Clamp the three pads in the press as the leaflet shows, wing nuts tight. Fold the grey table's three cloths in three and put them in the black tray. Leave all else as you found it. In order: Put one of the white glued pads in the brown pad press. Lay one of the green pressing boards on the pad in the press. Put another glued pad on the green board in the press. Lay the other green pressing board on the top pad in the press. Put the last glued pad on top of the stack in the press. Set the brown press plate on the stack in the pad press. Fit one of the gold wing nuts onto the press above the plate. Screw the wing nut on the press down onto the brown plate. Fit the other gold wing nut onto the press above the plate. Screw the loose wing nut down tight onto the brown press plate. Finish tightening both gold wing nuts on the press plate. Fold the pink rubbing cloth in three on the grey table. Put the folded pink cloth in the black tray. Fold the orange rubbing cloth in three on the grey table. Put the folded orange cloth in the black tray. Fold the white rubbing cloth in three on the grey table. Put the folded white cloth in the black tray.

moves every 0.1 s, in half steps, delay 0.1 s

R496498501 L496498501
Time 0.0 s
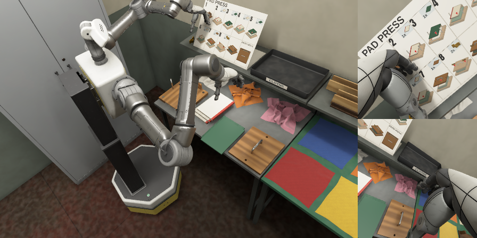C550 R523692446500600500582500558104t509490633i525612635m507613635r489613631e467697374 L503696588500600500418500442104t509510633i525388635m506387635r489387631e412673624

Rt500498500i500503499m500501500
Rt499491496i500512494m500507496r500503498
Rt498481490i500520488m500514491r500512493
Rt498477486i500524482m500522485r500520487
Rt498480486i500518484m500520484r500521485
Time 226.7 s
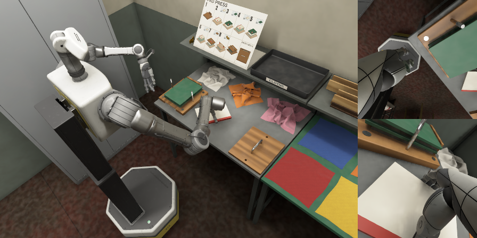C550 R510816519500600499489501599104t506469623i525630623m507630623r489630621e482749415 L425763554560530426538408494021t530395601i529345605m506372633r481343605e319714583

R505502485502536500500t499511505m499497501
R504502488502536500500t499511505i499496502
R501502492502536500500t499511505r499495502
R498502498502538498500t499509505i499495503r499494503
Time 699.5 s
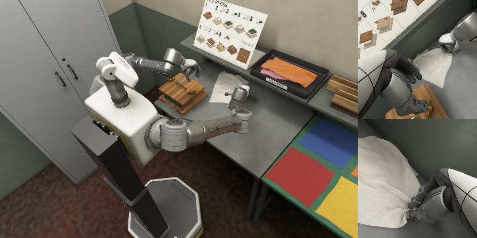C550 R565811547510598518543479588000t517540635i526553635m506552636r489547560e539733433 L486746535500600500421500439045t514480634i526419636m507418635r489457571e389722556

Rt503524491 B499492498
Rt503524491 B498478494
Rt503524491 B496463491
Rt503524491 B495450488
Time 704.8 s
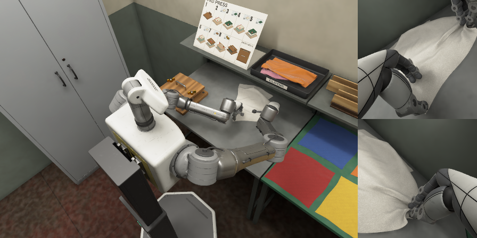C550 R601811504511598518549479584000t517540635i526553635m506552636r489547560e567733393 L550813509501600502449503414049t513482634i526417636m507416635r489457571e448752500

Rt503524491
Rt503524491
Rt503524491
Rt503524491
Rt503524491 Lt500498500i500503500m500503500
Rt503524491 Lt501495500i500505500m500505500
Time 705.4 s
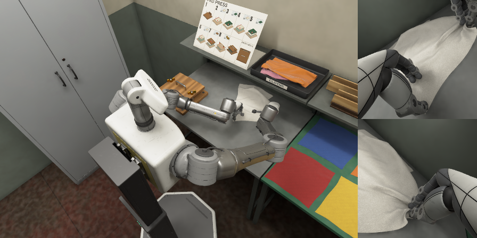C550 R601811504511598518549479584000t517540635i526553635m506552636r489547560e566733393 L550813509501600502449502414049t513482634i526417636m507416635r489457571e448752500

Rt503524491 Li500506500
Rt503524491 L498506500i500506500m500505500
Rt503524491 Li500506500m500505500
Rt503524491 Lt501496500i500506500m500505500
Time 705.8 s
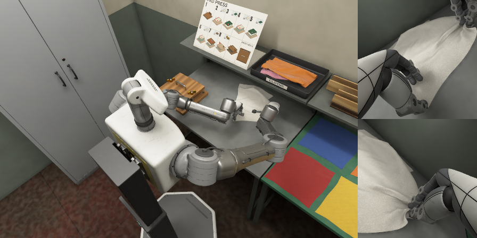C550 R601811504512598518549479584000t517540635i526553635m506552636r489547560e567733393 L550813509501600502449502414039t514480634i526425636m507423635r489457571e448752500

Rt503524491 Li500506500m500505500
Rt503524491 Lt501495500i500506500m500505500
Rt503524491 Li500506500m500505500
Rt503524491 Lt501495500i500506500m500505500
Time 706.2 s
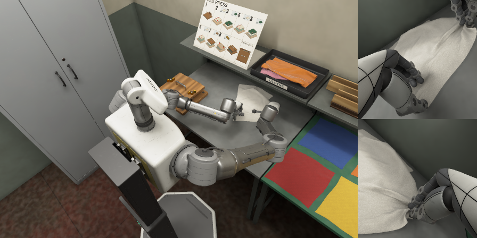C550 R601811504511598518549479584000t517540635i526553635m506552636r489547560e566733393 L550813509501600502449502414033t514479634i526431636m507429635r489457571e448752500

Rt503524491 Lt501494500i500507499m500505500
Rt503524491 Li500507499m500505500
Rt503524491 Lt501494500i500506500m500505500
Rt503524491 Lt501493500i500505500m500505500
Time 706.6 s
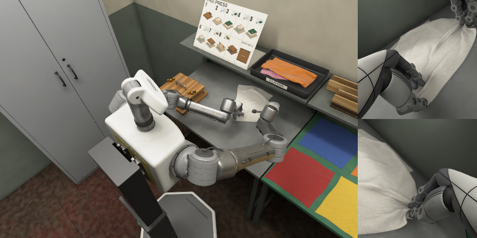C550 R601811504511598518549479584000t517540635i526553635m506552636r489547560e566733393 L550813509501600502449502414023t514476634i526439635m507435635r489457571e448752500

Rt503524491 Lt501493500i500505500m500505500
Rt503524491 Lt501493500i499506500m500505500
Rt503524491 Lt501492500i499506500m500505500
Rt503524491 Lt501492500i499505499m500505500
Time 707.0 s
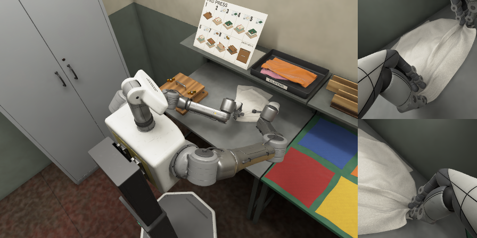C550 R601811504511598518549479584000t517540635i526553635m506552636r489547560e566733393 L550813509501600502449502414010t515470635i526445636m507442635r489457571e448752500

Rt503524491 Lt501492500i500504499m500505500
Rt503524491 Lt501492500m500505500
Rt503524491 Lt501491500m500504500
Rt503524491 Lt502490499
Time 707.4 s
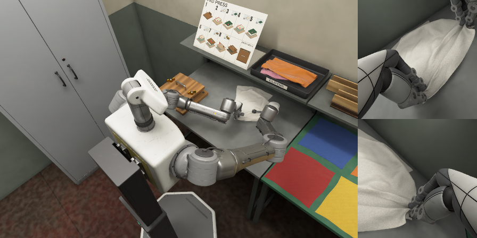C550 R601811504511598518549479584000t517540635i526553635m506552636r489547560e566733393 L550813509501600502449502414001t516465636i526449635m507447636r489457571e448752500

Rt503524491 Lt501491498i499502500m500503499
Rt503524491 Lt502484495i498505498m499507496r500500498
Rt503524491 Lt503477492i497509496m499510494r500500497
Rt503524491 L496508499t503474491i497509496m498511494r500500497
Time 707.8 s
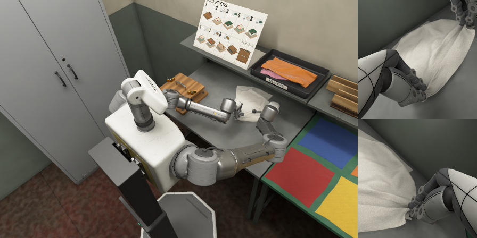C550 R601811504511598518549479584000t517540635i526553635m506552636r489547560e566733393 L550813509502600502449502414000t516463636i525450634m508448636r489457570e448752500

Rt503524491 Lt503474491r500500497
Rt503524491 Lt503474491r500500497
Rt503524491 Lt503476491r500500497
Rt503524491 Lt503476491r500500497
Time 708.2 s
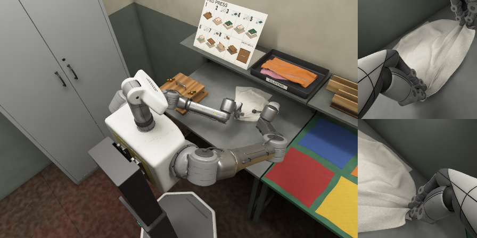C550 R601811504511598518549479584000t517540635i526553635m506552636r489547560e566733393 L550813509502600502449502414000t516462635i526450634m504455633r489457566e448752500

Rt503524491 Lt503476491r500499497
Rt503524491 Lt503476491r500499497
Rt503524491 Lt503476491
Rt503524491 Lt503476491r500499498
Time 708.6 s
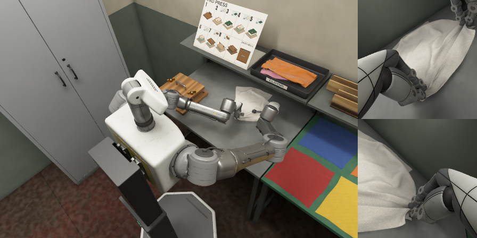C550 R601811504511598518549479584000t517540635i526553635m506552636r489547560e566733393 L550813509502600502449503414000t517461635i526450634m504455633r489455561e448752500

Rt503524491 Lt503476491
Rt503524491 Lt503476491r500499499
Rt503524491 Lt503476491r499498499
Rt503524491 Lt503476491
Rt503524491 Lt503476491
Rt503524491 Lt503476491
Rt503524491 Lt503476491
Rt503524491 Lt503476491
Rt503524491 Lt503476491
Rt503524491 Lt503476491
Rt503524491 Lt503476491
Rt503524491 Lt503477491
Rt503524491 Lt503477491
Rt503524491 Lt503477491
Rt503524491 Lt503477492
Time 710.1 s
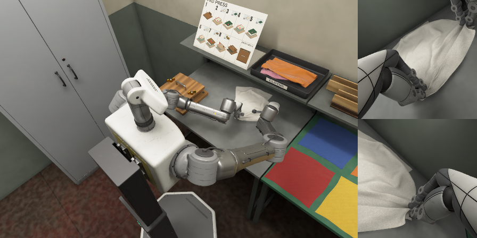C550 R601811504511598518549479584000t517540635i526553635m506552636r489547560e566733393 L550813509502600502449502414000t517456634i525451634m504455632r488453560e448752500

Rt503524491 Lt502482493
Rt503524491 L496502499t502483493
Rt503524491 L496498497t502483493m501502499
Rt503524491 L496492497t501483493
Rt503524491 L494486497500502500500t501483493
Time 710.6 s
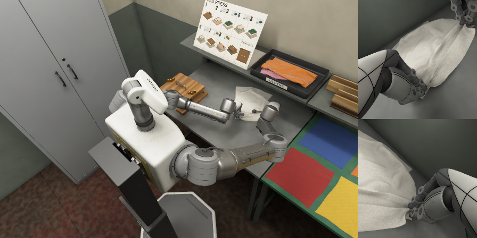C550 R601811504511598518549479584000t517540635i526553635m506552636r489547560e567733393 L550813509502600502449502414000t518455633i526449634m505456632r488453560e448752500

Rt503524491 L494482497t501483493
Rt503524491 L495480495500502500500t501483493
Rt503524491 L495480495t501483493
Rt503524491 L495480495500502500500t501483493
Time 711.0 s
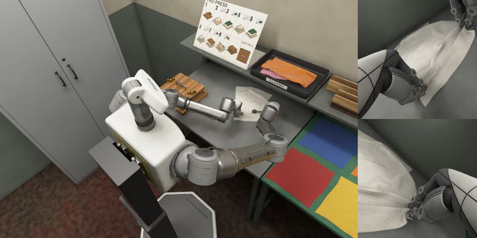C550 R601811504511598518549479584000t517540635i526553635m506552636r489547560e567733393 L549810509502600502448503415000t518455633i526449634m506456632r488453560e447751501

Rt503524491 L495480495t501483493
Rt503524491 L494482497500502500500t501483493
Rt503524491 L494486497t500493497i498501499m500494501r500501501
Rt503524491 Lt500493497r501501502
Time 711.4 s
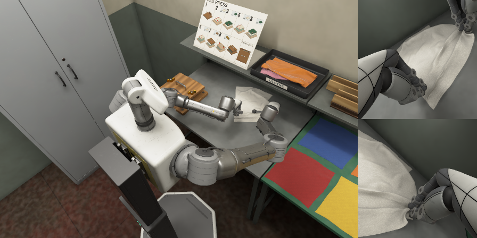C550 R601811504511598518549479584000t517540635i526553635m506552636r489547560e567733393 L549807508502600502447503415000t518455633i526449634m506456632r488453560e446750502

Rt503524491 Lt500493497r501501503
Rt503524491 Lt500492497r500499498
Rt503524491 Lt500499500i501496501m500493503
Rt503524491 L500498498t500502500m500491504r500500499
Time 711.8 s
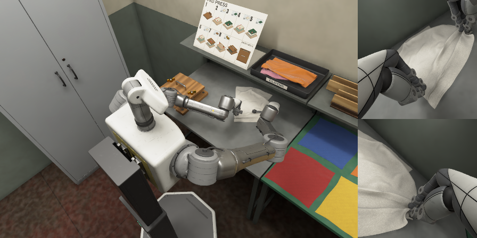C550 R601811504511598518549479584000t517540635i526553635m506552636r489547560e567733393 L548806508502600502447502416000t518455633i525448635m506453631r489453561e446750502

Rt503524491 L503498496500498500500t498509501i502490502m500485504r500502505
Rt503524491 L503498496500496500500t497515500i501483501m500485502r500502508
Rt503524491 L503498496500496500500t498514500i501482500m500482501r500502509
Rt503524491 L505500497500494500500i500486499m501488501r500501507e517496495
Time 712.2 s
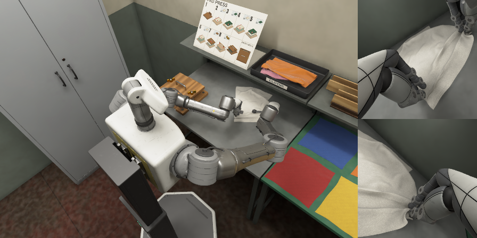C550 R601811504511598518549479584000t517540635i526553635m506552636r489547560e567733393 L549806507502600502448502415007t516463634i527440637m506440635r489455565e447750502

Rt503524491 L507504495500492500500i500493499r500501504
Rt503524491 L507506493500492500500t500501500
Rt503524491 L505508495500494500500
Rt503524491 L500510498i499500500
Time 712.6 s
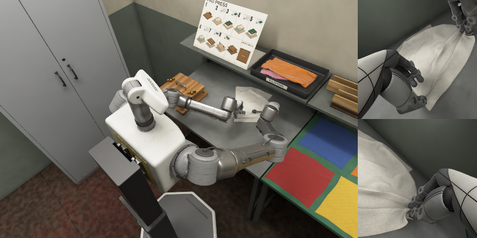C550 R601811504511598518549479584000t517540635i526553635m506552636r489547560e567733393 L551807506501600502452502412029t515472634i527427636m507428636r489457571e450751500

Rt503524491 L498512500500498500500t500499501i499501500
Rt503524491 L498512500
Rt503524491 L498510498
Rt503524491 L496506497t500499500
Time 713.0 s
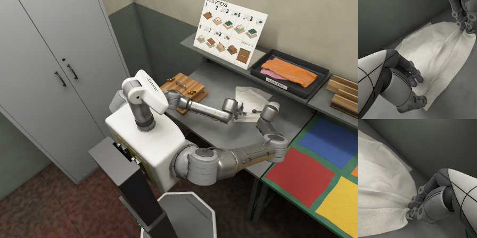C550 R601811504511598518549479584000t517540635i526553635m506552636r489547560e567733393 L551810507501600502453502412028t515472635i526428636m507428636r489457571e450752498

Rt503524491 L496502497
Rt503524491
Rt503524491
Rt503524491
Rt503524491 L498502502
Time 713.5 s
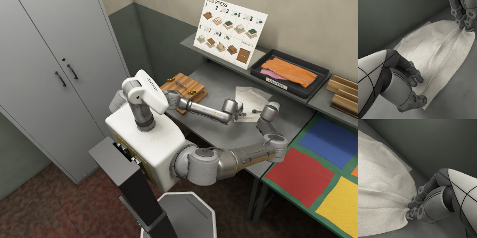C550 R601811504511598518549479584000t517540635i526553635m506552636r489547560e567733393 L551811506501600502453502412027t515471635i526428636m507428636r489457571e450752498

Rt503524491 L500506502502500498500
Rt503524491 L500510502
Rt503524491 L500510500
Rt503524491 L498506500
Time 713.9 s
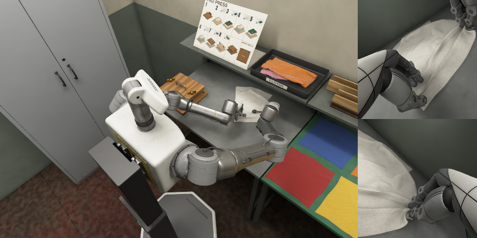C550 R601811504511598518549479584000t517540635i526553635m506552636r489547560e567733393 L551813507502600502453503412027t515471635i526428636m507428636r489457571e450753498

Rt503524491 L498504500
Rt503524491
Rt503524491
Rt503524491
Rt503524491 Lt500501500
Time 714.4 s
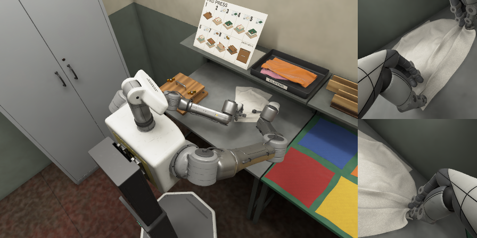C550 R601811504511598518549479584000t517540635i526553635m506552636r489547560e567733393 L551813507502600502453503412027t515471634i526428636m507428636r489457571e450753497

Rt503524491 L496504499t500500499i500501500m500501500
Rt503524491 Lt501496500i500505500m500505500
Rt503524491 Li500506500m500506500
Rt503524491 Li500506500m500506500
Rt503524491 Lt501496500
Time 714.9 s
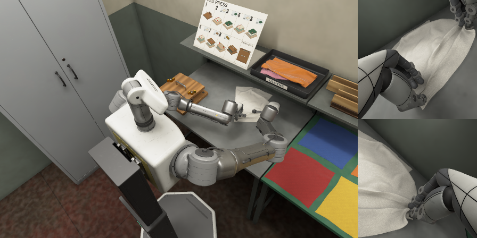C550 R601811504511598518549479584000t517540635i526553635m506552636r489547560e567733393 L551813507502600502453503412018t516468634i526434636m507433636r489457571e450753497

Rt503524491 Lt500496499i500503499m500503499
Rt503524491 Lt501488497i499506498m500506497r500500497
Rt503524491 Lt502483495i498509497m499509496
Rt503524491 Lt501487496i499507498r500500497
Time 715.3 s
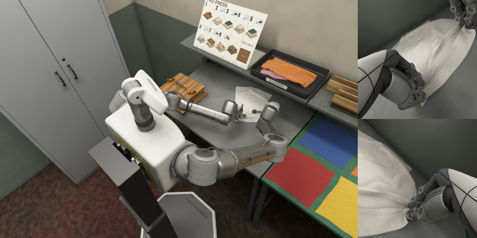C550 R601811504511598518549479584000t517540635i526553635m506552636r489547560e567733393 L551814507502600502453503412001t517457632i525440634m507440633r489457569e450753497

Rt503524491 Lt500494498m500503499r500500497
Rt503524491 Lt499498499i500502500m500501500r500500497
Rt503524491 Lt499500500i500501500r500500497
Rt503524491 Lt499502501i500500501m500500501r500499497
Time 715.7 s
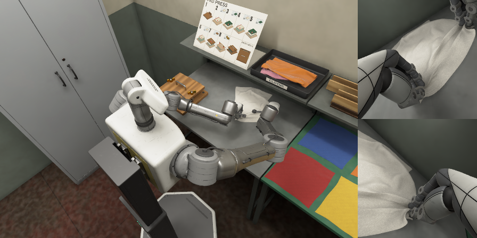C550 R601811504511598518549479584000t517540635i526553635m506552636r489547560e567733393 L551814507502600503453503412001t517458632i525441634m506441633r489457566e450753497

Rt503524491 Lt499502501m500499501
Rt503524491 Lt499503501i500499500r500499499
Rt503524491 Li500499500r500500501
Rt503524491 Lr500500503
Rt503524491 Lt499503501
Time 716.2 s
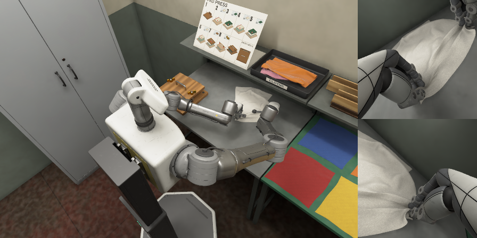C550 R601811504511598518549479584000t517540635i526553635m506552636r489547560e567733393 L551814507502600503453503412003t517459633i525440634m506440634r489456565e450753497

Rt503524491 Lt500499500i500501500m500502500r500500503
Rt503524491 Lt500492498i500504499m500505499r500500501
Rt503524491 Lt501485495i499508498m500508497r500499497
Rt503524491 Lt501485494i499508497
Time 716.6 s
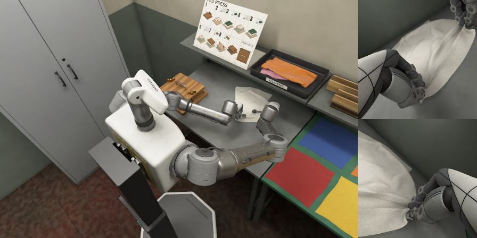C550 R601811504511598518549479584000t517540635i526553635m506552636r489547560e567733393 L551814507502600503453503412000t517458633i525442635m506442634r489455566e450753497

Rt503524491 Lt501485494m500507496
Rt503524491 Lt501485494i498508497m499508496r500499497
Rt503524491 Lt501485494
Rt503524491 Lt501485494r500499497
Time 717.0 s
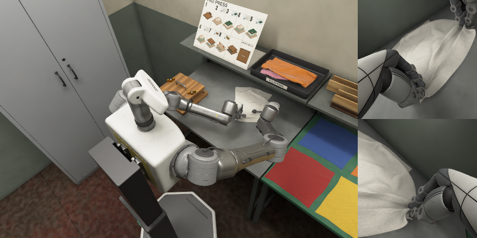C550 R601811504511598518549479584000t517540635i526553635m506552636r489547560e567733393 L551814507502600503453503412000t517457633i525442635m506442634r489454562e450753497

Rt503524491 Lt501485494
Rt503524491 Lt501485495
Rt503524491 Lt501485495
Rt503524491 Lt501485495
Rt503524491 Lt501485494
Rt503524491 Lt501484494
Rt503524491 Lt501485494
R495496495500498500500t503524491 L496500497t501485494
R492496488500496502500t503524491 L491498494500502500500t501485494
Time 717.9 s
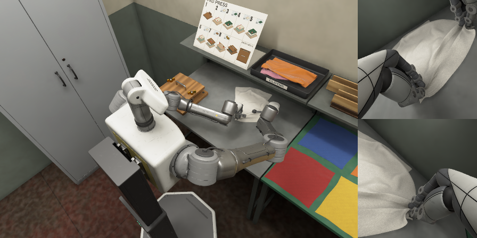C550 R601811504511598518549479585000t517540635i526553635m506552636r489547560e567733393 L551813507502600503453503412000t517457633i525442635m506442634r489453560e450753497

R487494480500494502500t503524491 L486496489500504500500t501485494
R483492471498492502500t503524491 L480492485500506500500t501485494
R476488463498490502500t503524491 L477488480500508500500t501485494
R471484457498488502500t503524491 L473484477500510500500t501485494e479496517
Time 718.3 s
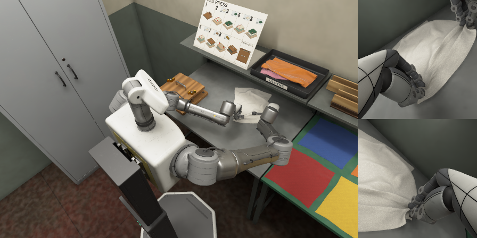C550 R598809499509598517545480587000t517540635i526553635m506552636r489547560e571731386 L548812504502600502450503414000t517457633i525442635m506442634r489453560e446754499

R466482450498488502500t503524491 L469482479500512500500t501485494
R464478447495492503500t503524491 L471476479500512500500t501484494
R464474447t503524491 L471472481500512502500t501484494
R464470449493500503500t503524491e524462464 L472466483500514502500t501484494
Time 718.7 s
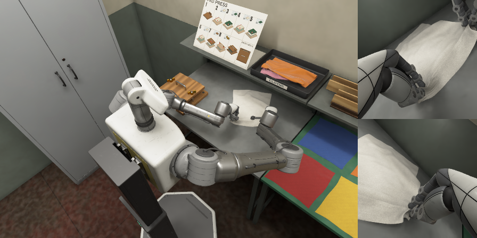C550 R591805489507598516540482590000t517540635i526553635m506552636r489547560e577727375 L542808499502600503443503418000t517457633i525442635m506443634r489453560e440753503

R462466449493500505500t503524491 L474462485498514502500t501485494
R462460449493502505500t503524491 L476460488498514502500t501485494
R470468460493502503500t503524491 L481466491498512502500t501485494
R485482479t503524491 Lt501485494
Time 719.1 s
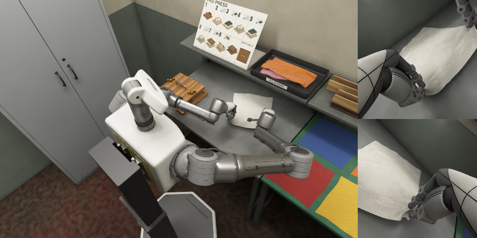C550 R584798479506599512541487590000t517540635i526553635m506552636r489547560e581720367 L537801497502600502435502424000t517457633i525442635m506444634r489453560e435750507

R495494495t503524491 L496494497t501485494
Rt503524491 Lt501485494
Rt503524491 Lt501485494
Rt503524491 Lt501485494
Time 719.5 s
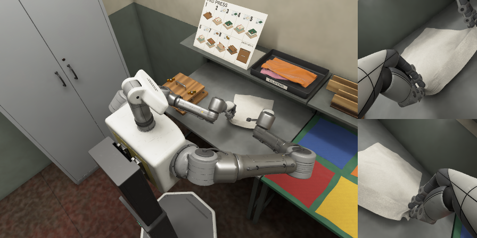C550 R583798478505599511541488590000t517540635i526553635m506552636r489547560e582719367 L537800497501600501434502425000t517457633i525442635m506444633r489453560e435750507

Rt503524491 Lt501485494
R498496500t503524491 Lt501485494
Rt503524491 Lt501485494
Rt503524491 Lt501485494
Rt503524491 Lt501485494
R498498500t503524491 Lt501485494
R496494497t503524491 L496496499500502500500t501485494
R485480481498500502500t503524491 L488478496500506500500t501485494
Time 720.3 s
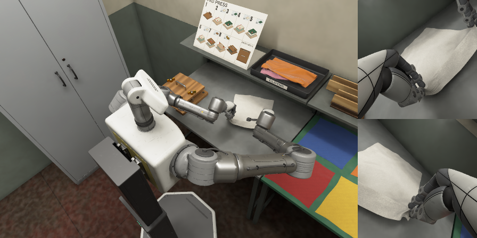C550 R583798478505599511541488590000t517540635i526553635m506552636r489547560e582719367 L537800497501600501434502425000t517457633i525442635m506444633r489453560e435750507

R471462465496502501500t503524491 L483460491498510502500t501485494e490476523
R467450456496502501500t503524491 L480448488498512502500t501485494
R467448458495502503500t503524491e514454478 L480446488498512502500t501485494
R468448460493502503500t503524491 L480448488500512502500t501485494
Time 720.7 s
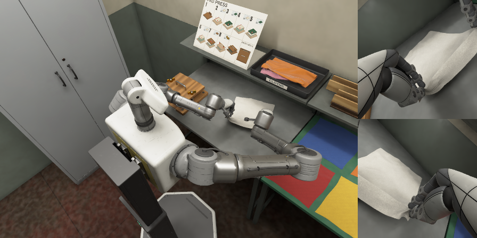C550 R578789470504600509542490590000t517540635i526553635m506552636r489547560e585712361 L533791494501600500428500430000t517457633i525442635m506444633r489453560e432745512

R468448464493504503500t503524491 L482446489500510502500t501485494
R469446466493504503500t503524491 L482444487500510500500t501485494
R469444466493504503500t503524491 L482442485498510500500t501485494
R469440468493504503500t503524491 L482438485500508500500t501485494e501470520
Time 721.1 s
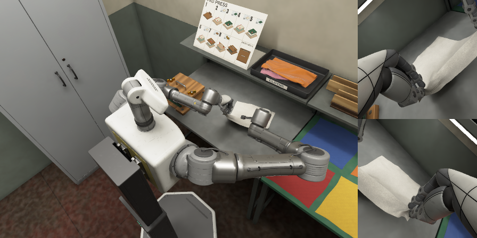C550 R572778463502600505545494589000t517540635i526553635m506552636r489547560e586703356 L530780492501600500423500436000t517457633i525442635m506444633r489453560e430741515

R470438471493506503500t503524491 L482436485500506502500t501485494e505466521
R474434473495506503500t503524491 L482434487500506502500t501485494
R474432473496506501500t503524491e503448492 L484434487500508502500t501485494
R476434474496504501500t503524491e503446494 L486432487500506500500t501485494
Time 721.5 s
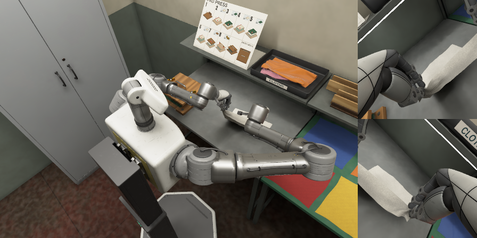C550 R567765457501600502549498587000t517540635i526553635m506552636r489547560e587694353 L527766489500600500420500440000t517457633i525442635m506444633r489453560e431734519

R477434478496504501500t503524491 L488432490500506500500t501485494
R479434480496504501500t503524491 L489434492t501485494
R481430483498504502500t503524491 L491430492500506502500t501485494
R483432483t503524491 L491430492t501485494
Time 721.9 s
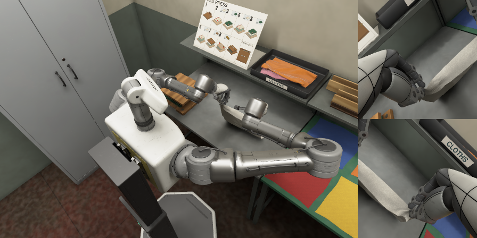C550 R563752453500600501551499586000t517540635i526553635m506552636r489547560e588684351 L525753487500600500418500443000t517457633i525442635m506444633r489453560e433727522

R485432483498504500500t503524491 L491432492500504500500t501485494
R486436486t503524491e494454497 L491434494500504500500t501485494
R488440490500502500500t503524491e495454495 L492440497500504500500t501485494e514460513
R491446492t503524491 L494444497t501485494
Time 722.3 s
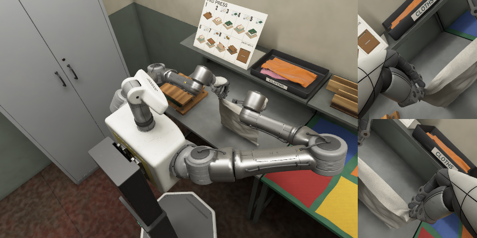C550 R560739450500600500553500585000t517540635i526553635m506552636r489547560e587675348 L523739486500600500416500445000t517457633i525442635m506444633r489453560e436720524

R491450492t503524491 L496448497500502500500t501485494
R493456493498502500500t503524491 L496456497t501485494e506454511
R495460495t503524491 L496460497500502500500t501485494e499440516
R494468497t503524491 L496468499t501485494e498454512
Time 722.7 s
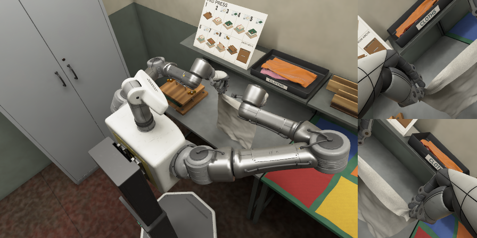C550 R559730449500600500554500584000t517540635i526553635m506552636r489547560e585669347 L523730486500600500416500446000t517457633i525442635m506444633r489453560e437710527

R494474497t503524491 L496474499t501485494
R496484497t503524491 L496484499t501485494
Rt503524491 Lt501485494
Rt503524491 Lt501485494
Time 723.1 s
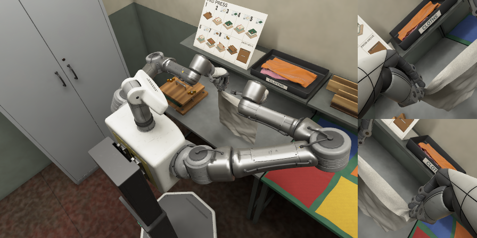C550 R559727448500600500554500584000t517540635i526553635m506552636r489547560e585666347 L523727486500600500416500446000t517457633i525442635m506444633r489453560e437707527

Rt503524491 Lt501485494
Rt503524491 Lt501485494
Rt503524491 Lt501485494
Rt503524491 Lt501485494
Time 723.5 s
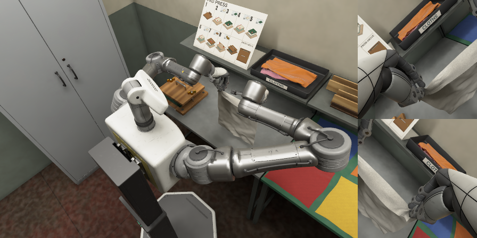C550 R559727448500600500554500584000t517540635i526553635m506552636r489547560e585666347 L523727486500600500416500446000t517457633i525442635m506444633r489453560e437707527

Rt503524491 Lt501485494
Rt503524491 Lt501485494
Rt503524491 Lt501485494
Rt503524491 Lt501485494
